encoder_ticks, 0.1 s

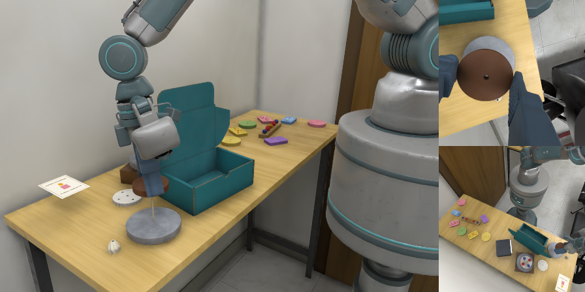R joints -62 47 91 9 49 -16, 273 520 117, -16 -6 -98, -94 32 13, 72. Torso joints 248. Camera -242 799 434, 70 -61 -37, -65 -76 1
1340,2588,3087,2146,2606,1872,72,248

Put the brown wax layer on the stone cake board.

1340,2610,3085,2149,2586,1868,69,248
